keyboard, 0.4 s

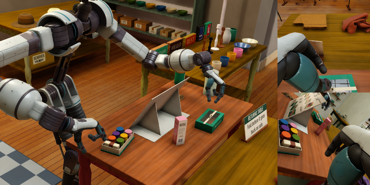R -142 885 1264, 32 94 8, 79 -31 53, 55, tips 21 6 153, 21 110 154, 9 54 93. L 476 886 1756, -18 87 -46, -94 -1 35, 5, tips 22 -40 153, 24 -76 155, 8 -54 93. Base. Camera 1039, 3 44 90, 100 -6 0

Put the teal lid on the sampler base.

R> x1 L> f47 s10 k1 j1
